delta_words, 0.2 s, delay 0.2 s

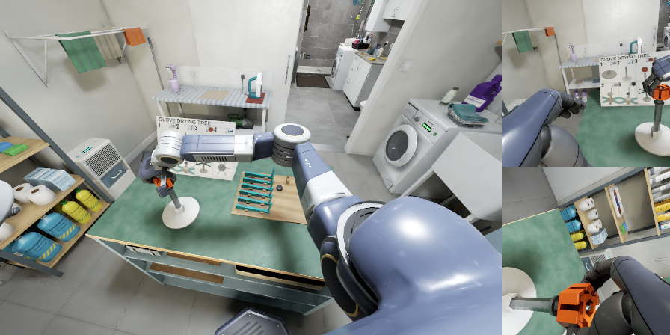R -315 447 409, -2 90 44, -100 1 -6, 52, tips 16 12 124, 24 79 125, 7 79 125, -10 43 56, -22 42 51. L -543 362 159, 43 80 42, 28 32 -90, 96, tips 15 12 123, 21 -106 124, 4 -106 125, -13 -107 122, -28 -104 102. Base. Camera 1531, 0 69 72, 100 0 0

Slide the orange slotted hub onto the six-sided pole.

R down 18 near 1 close 15t501518498i499492499m500491498r500499500l501499500 L right 0 tipaway 0 B500500500
